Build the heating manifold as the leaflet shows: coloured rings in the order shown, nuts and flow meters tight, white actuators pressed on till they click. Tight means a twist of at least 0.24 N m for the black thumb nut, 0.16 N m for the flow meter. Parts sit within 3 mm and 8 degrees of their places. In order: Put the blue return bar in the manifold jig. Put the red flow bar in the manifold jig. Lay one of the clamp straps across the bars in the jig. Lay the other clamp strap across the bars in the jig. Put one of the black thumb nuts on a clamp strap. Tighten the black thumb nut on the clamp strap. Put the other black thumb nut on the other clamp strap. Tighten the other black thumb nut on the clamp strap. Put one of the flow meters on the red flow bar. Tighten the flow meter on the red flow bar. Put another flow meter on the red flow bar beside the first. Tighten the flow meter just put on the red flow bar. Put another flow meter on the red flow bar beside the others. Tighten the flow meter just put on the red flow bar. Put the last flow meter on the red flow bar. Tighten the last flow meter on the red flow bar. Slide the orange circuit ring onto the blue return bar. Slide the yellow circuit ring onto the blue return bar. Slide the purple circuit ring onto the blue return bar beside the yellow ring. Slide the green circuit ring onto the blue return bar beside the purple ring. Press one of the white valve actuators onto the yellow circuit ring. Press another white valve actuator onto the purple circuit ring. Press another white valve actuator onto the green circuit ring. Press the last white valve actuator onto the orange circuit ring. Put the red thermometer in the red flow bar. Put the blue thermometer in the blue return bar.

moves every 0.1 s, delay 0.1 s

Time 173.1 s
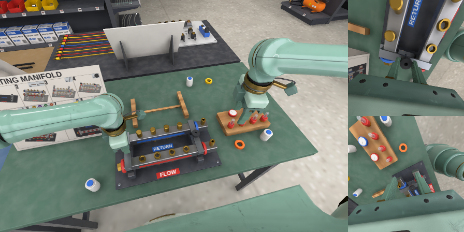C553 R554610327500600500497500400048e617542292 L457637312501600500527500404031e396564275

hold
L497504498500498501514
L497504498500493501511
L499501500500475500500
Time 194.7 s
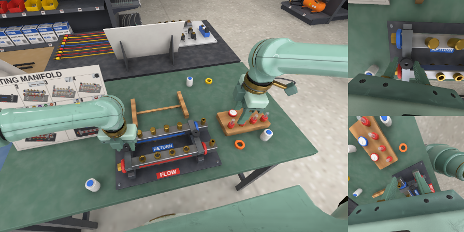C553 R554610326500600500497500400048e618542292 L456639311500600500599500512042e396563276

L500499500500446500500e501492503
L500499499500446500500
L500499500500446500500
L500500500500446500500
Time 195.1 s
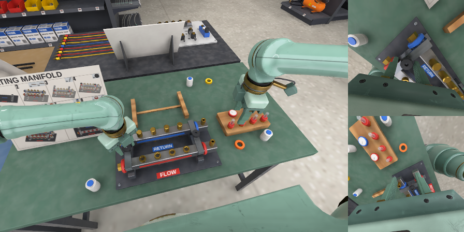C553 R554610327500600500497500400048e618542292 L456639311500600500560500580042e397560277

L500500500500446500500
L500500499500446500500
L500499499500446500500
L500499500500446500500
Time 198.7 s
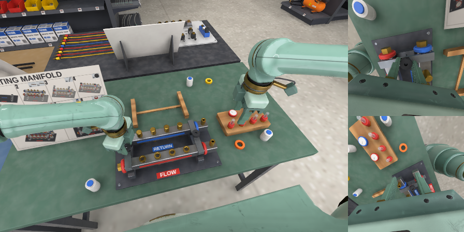C553 R554610326500600500497500400048e618542292 L456639312500600500530500596031e397560277

L498500499500555500500
L498500499500555500500
L499500499500554500500
L499500499500554500500
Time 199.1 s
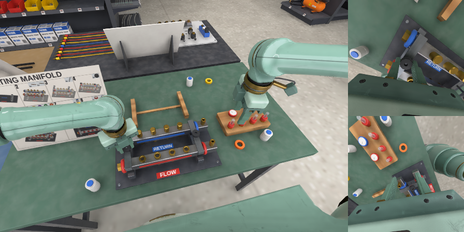C553 R554610326500600500497500400048e617542292 L456639312500600500589500545031e396562276

L499500499500555500500e499501499
L499500499500554500500
L499500499500554500500
L499500499500555500500
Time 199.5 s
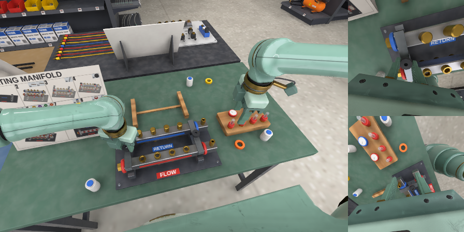C553 R554610326500600500497500400048e617542292 L456639312500600500594500467031e396563276

L499500499500554500500
L499500499500555500500
L499500499500551500500
L499500499500532500500
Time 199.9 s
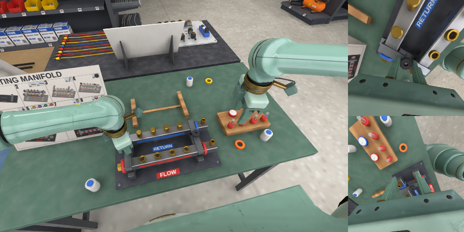C553 R554610326500600500497500400048e617542292 L456639312500600500542500409031e396565275

L499500499500511500500
L499500499500502500500
hold
hold
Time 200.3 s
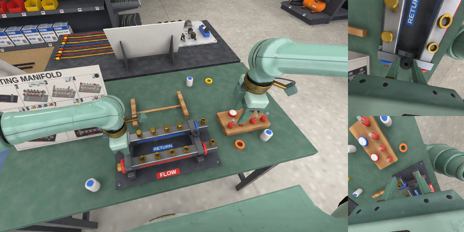C553 R554610326500600500497500400048e617542292 L456639312500600500524500403031e396565275

L499500499500498500514
L499500499500493500511
L499500499500474500500
L500500499500455500500
L500500500500446500500
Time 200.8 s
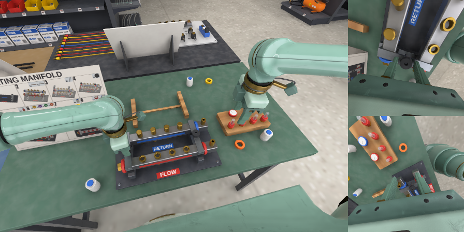C553 R554610327500600500497500400048e618542292 L456639312500600500540500408042e396565275

L501499500500445500500
L501499500500445500500
L500499499500445500500
L500500499500444500500
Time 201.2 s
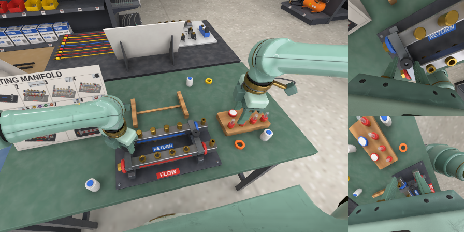C553 R554610326500600500497500400048e618542292 L456639312500600500594500466042e396564275

L500500499500444500500
L500499500500444500500e501492504
L500499500500445501500
L500500500500445501500
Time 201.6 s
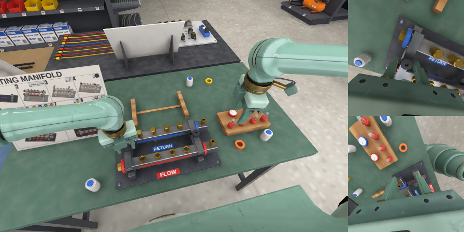C553 R554610326500600500497500400048e618542292 L456639311500600500589500546042e396561276

L500500500500449500500
L500499500500467500500
L500499499500488500460
L500500499500500500500
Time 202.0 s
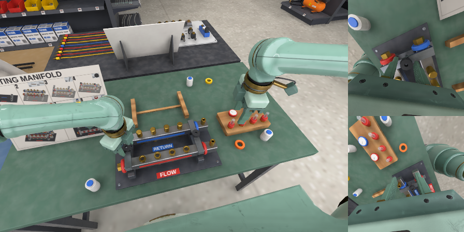C553 R554609326500600501497501400048e618542292 L456639312500600500539500592042e397559277

L499500498500507500500
L499500498500524500500
L499500499500541500500
L499500498500550500500
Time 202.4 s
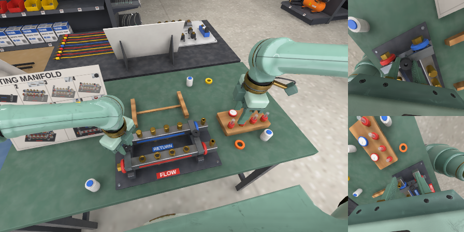C553 R554610326500600500497500400048e618542292 L456639312500600500551500586031e397560277

L499500498500552500500
L499500498500552500500
L499500498500552500500
L499500498500553500500
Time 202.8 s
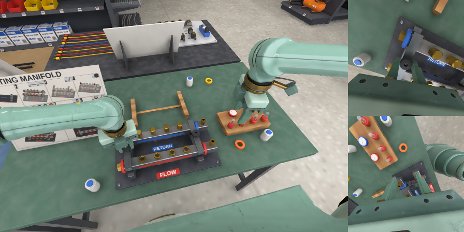C553 R554610326500600500497500400048e617542292 L456639312500600500595500530031e396562276

L499500498500553500500
L499500499500553500500
L499500500500549500500
L499500500500532500500
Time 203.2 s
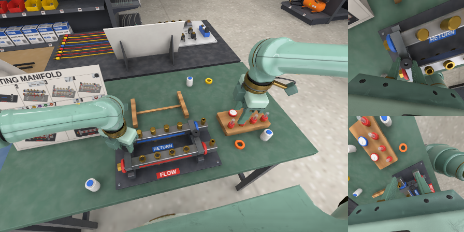C553 R554610326500600500497500400048e618542292 L456639312500600500590500456030e396563275

hold
L499500499500505501500
hold
hold
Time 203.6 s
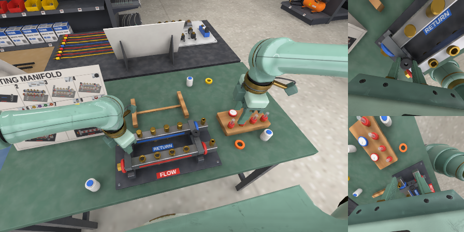C553 R554610326500600500497500400048e618542292 L456639312500600500576500435030e396564275

L499500499500502500514
L499500499500502500512
hold
hold
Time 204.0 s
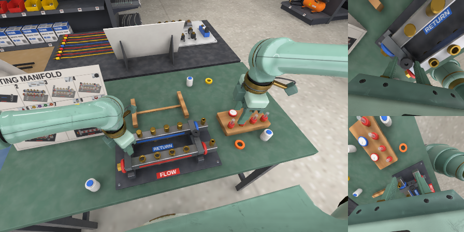C553 R554610326500600500497500400048e618542292 L456639311500600500575500434042e396564275

hold
hold
R514506509500497500495 L501490500
R530512519500495500500 L499480500
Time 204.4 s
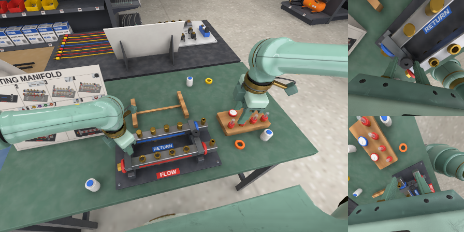C553 R554610327500600500497500400045e618542292 L456639311500600500574500433042e396564275

R540516525500494500500 L492470497
R544517528501493500500 L482466492
R545518529501492500500 L469470487
R544518528500492500500 L459477484
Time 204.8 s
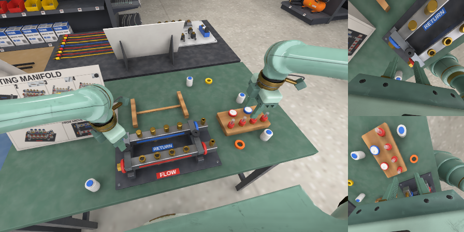C553 R571617338500600500507500400043e621544287 L451626309500600501574500433042e391557273

R543521529501492499500 L454481482
R540523527501493499500 L454482482
R528526518501494499500 L455483482
R515526510501495500500 L454482482
